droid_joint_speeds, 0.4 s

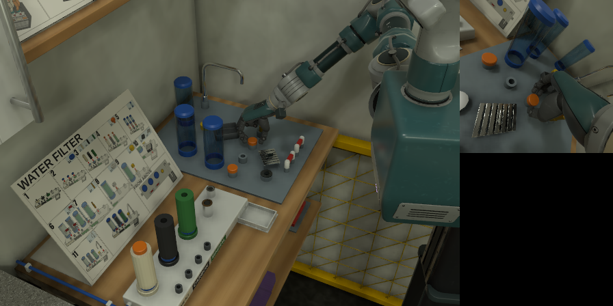R joints 71 99 -114 109 25 -17 67, 370 -466 43, 3 0 -100, 99 -12 3, 33, tips 15 23 125, 24 70 126, 6 71 125, -10 41 66, -21 39 60. Torso joints 801. Base. Camera 282 708 962, 10 -76 -64, -99 -12 -2

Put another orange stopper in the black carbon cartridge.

[0.00, 0.00, 0.00, 0.00, 0.00, 0.00, 0.00, 0.90, 0.000, 0.013, 0.000, 0.000, -0.013, 0.000, -0.001, -0.016, 0.000, 0.000, 0.000, 0.000, 0.000, 0.000, 0.000, 0.000, 0.000, 0.000, 0.000]
